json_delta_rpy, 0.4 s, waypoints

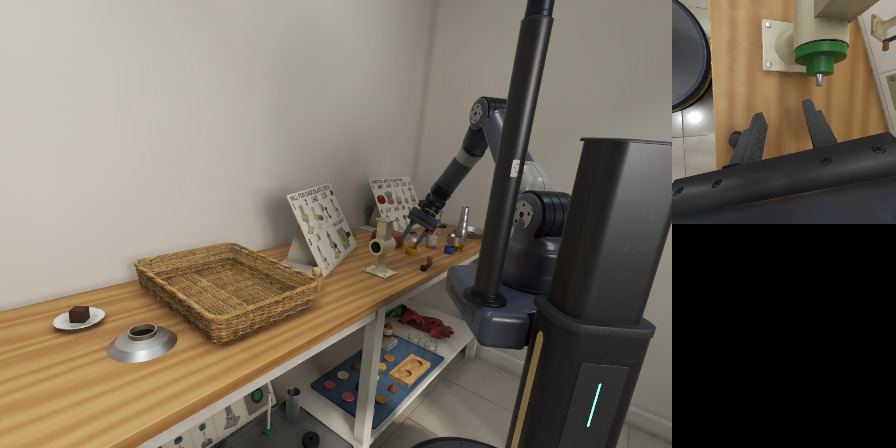R 505 218 889, -17 45 -88, 36 86 38, 43. Base. Camera -786 473 1252, 97 2 -24, 4 -100 8

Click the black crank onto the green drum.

{"arm": {"position": {"x": -17.3, "y": -31.7, "z": -8.6}, "rotation": {"roll": -18.6, "pitch": -17.4, "yaw": -0.4}}, "base": {"forward": -0.1, "left": 0.0, "turn_left": 0.0}}
